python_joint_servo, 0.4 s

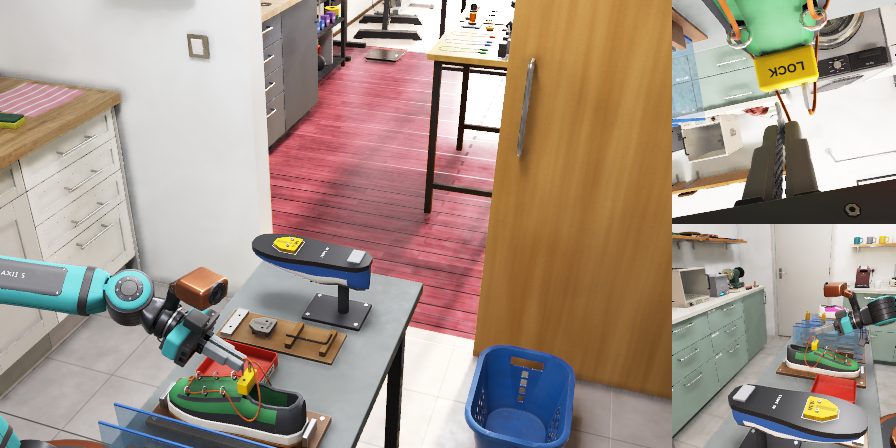R joints -32 -31 132 -58 24 65, 502 189 1019, 90 17 -39, -19 98 -1, 5. Camera 1139 -560 1851, -44 75 -50, 86 50 0
arm.servo_j([-0.564, -0.534, 2.310, -1.018, 0.413, 1.127])
arm.gripper.move(0.005)

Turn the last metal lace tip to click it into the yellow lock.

arm.servo_j([-0.565, -0.533, 2.327, -1.087, 0.397, 1.204])
arm.gripper.move(0.000)
